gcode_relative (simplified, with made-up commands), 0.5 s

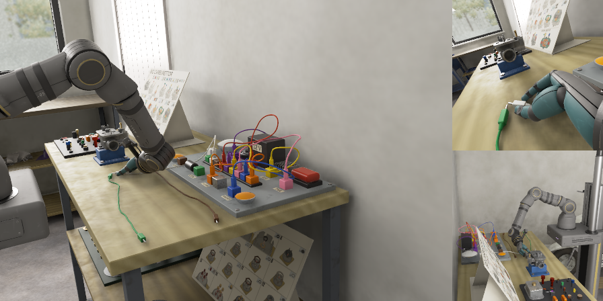R 415 253 9, -65 57 -50, 66 76 0, 5, tips 14 27 105, 13 53 106, 5 37 63. Base. Camera 137 -942 378, 45 85 -26, 87 -48 -6

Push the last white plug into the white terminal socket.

G91 G1 X0.0 Y0.0 Z0.0 A0.0 B0.0 C0.0 S0.0
M100 (thumb) 0.4 8.1 -2.4
M100 (index) 1.4 -9.9 -3.3
M100 (middle) 0.0 0.0 -1.9
